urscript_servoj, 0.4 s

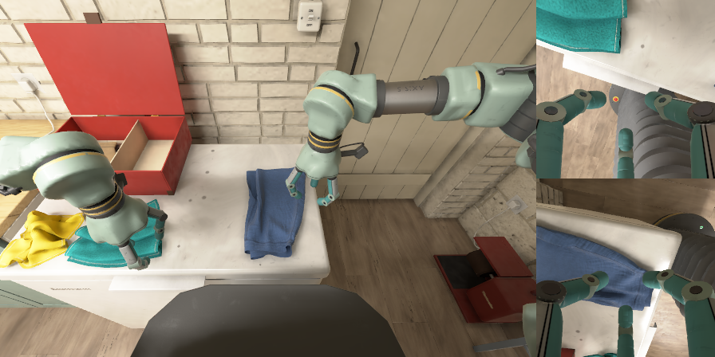R joints 101 30 -101 112 -113 97 71, 446 -103 170, 0 0 -100, -94 34 0, 44, tips 0 -30 146, 26 15 147, -26 15 147. L joints 109 61 -115 142 -119 92 12, 319 261 149, 0 0 -100, 77 -64 0, 50, tips 0 33 146, 29 -16 146, -28 -16 146. Torso joints 419. Base. Head 0 48. Camera 104 1 602, 67 0 -75, 0 -100 0
servoj([1.7545, 0.5162, -1.7665, 1.9518, -1.9799, 1.6925, 1.2409]) # right
rq_move(176) # right
set_thumb([0.000, -0.030, 0.146]) # right
set_index([0.026, 0.015, 0.147]) # right
set_middle([-0.026, 0.015, 0.147]) # right
servoj([1.9009, 1.0598, -2.0096, 2.4789, -2.0721, 1.6142, 0.2106]) # left
rq_move(166) # left
set_thumb([0.000, 0.033, 0.146]) # left
set_index([0.029, -0.016, 0.146]) # left
set_middle([-0.028, -0.016, 0.146]) # left
set_torso([0.419])
set_base([0.000, 0.000, 0.0000])
set_head([0.0005, 0.8386])

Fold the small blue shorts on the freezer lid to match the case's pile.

servoj([1.7251, 0.5330, -1.7633, 2.0206, -1.9949, 1.6278, 1.1476]) # right
rq_move(175) # right
set_index([0.027, 0.015, 0.147]) # right
servoj([1.7834, 0.8668, -1.9016, 2.3861, -2.0460, 1.5555, 0.4730]) # left
rq_move(167) # left
set_index([0.028, -0.016, 0.146]) # left
set_middle([-0.028, -0.016, 0.147]) # left
